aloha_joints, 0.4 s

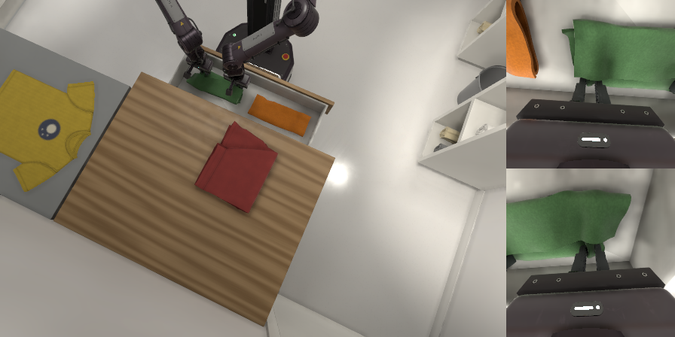R joints 78 9 -119 69 -61 6 -27, 454 -49 745, -14 0 -99, 1 -100 0, 16. L joints 80 21 -121 79 -58 4 -30, 446 128 744, -14 0 -99, 1 -100 0, 17. Torso joints 754. Base. Camera 1004 458 2011, -18 -8 -98, -43 90 0
[1.398, 0.374, -2.117, 1.378, -1.010, 0.069, -0.527, 0.15, 1.358, 0.151, -2.072, 1.211, -1.063, 0.099, -0.472, 0.15, 0.754, 0.000, 0.000, 0.000]

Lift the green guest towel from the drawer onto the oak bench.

[1.390, 0.352, -2.117, 1.361, -1.016, 0.070, -0.519, 0.06, 1.348, 0.133, -2.072, 1.189, -1.060, 0.105, -0.474, 0.04, 0.753, 0.000, 0.000, 0.000]
